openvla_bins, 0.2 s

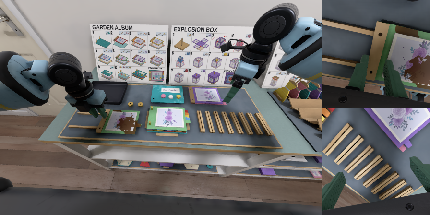R 269 -68 423, 0 62 78, 54 -66 53, 107. L -255 30 455, 0 63 78, 100 5 -3, 26. Base. Head 3 51. Camera 438, 0 -63 -78

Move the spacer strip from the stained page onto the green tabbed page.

128 128 128 128 128 128 248 127 129 129 128 127 126 60 128 128 128 128 128
